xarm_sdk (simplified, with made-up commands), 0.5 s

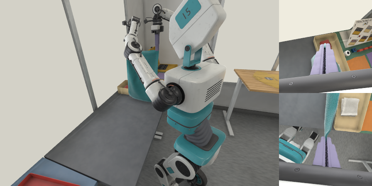R 436 -125 500, 0 0 -100, 44 -90 0, 3. L 660 5 497, 65 -9 -75, 28 -89 35, 3. Base. Camera -271 631 676, 69 -54 -47, -64 -77 -6
right.set_servo_cartesian([435.9, -125.0, 499.9, -179.8, 0.2, 26.3])
right.set_gripper_position(17)
left.set_servo_cartesian([660.1, 5.4, 496.6, 155.2, -34.1, 31.9])
left.set_gripper_position(19)
base.move(0.0, 0.0, 0.0)

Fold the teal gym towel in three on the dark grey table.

right.set_servo_cartesian([419.9, -96.5, 482.7, -180.0, 0.2, 26.3])
right.set_gripper_position(0)
left.set_servo_cartesian([645.9, 33.8, 480.4, 159.1, -28.4, 29.5])
left.set_gripper_position(0)
base.move(0.0, 0.1, 0.0)
